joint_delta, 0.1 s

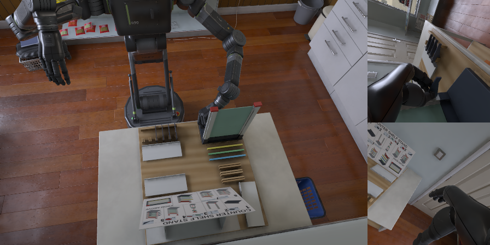R joints 101 52 -56 98 -104 104 -140, 472 -282 1317, 0 0 -100, 100 0 0, 96, tips 15 -12 123, 21 106 124, 4 106 125, -13 107 122, -28 104 102. L joints 48 49 -53 77 100 -51 -97, 567 256 925, 54 -5 -84, 4 100 -4, 0, tips 14 -41 125, 23 -54 125, 6 -54 125, -10 -43 56, -22 -41 51. Torso joints 377. Base. Camera 1096 19 1981, -47 11 -88, 15 99 4

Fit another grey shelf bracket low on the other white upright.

R500500500500500500500500 L500498500497500500499501t500500500i500498500m500499500r500500500l501500500 B500500500
